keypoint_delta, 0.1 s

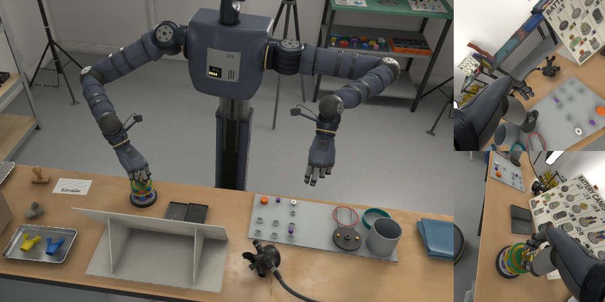R -272 1008 993, 0 100 1, 75 1 -66, 18, tips 15 29 124, 24 63 126, 6 62 125, -10 40 65, -21 39 59. L 289 878 890, 0 100 0, 27 0 96, 31, tips 15 -24 125, 24 -70 126, 6 -70 125, -10 -40 66, -21 -39 59. Base. Camera 1112, 2 66 75, 100 -3 0

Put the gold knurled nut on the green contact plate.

R501500501518500494480500504t501515496i499491497m500494496r500500497l501500498 L500500500499500496501500504r500499500l500500500 B500500500
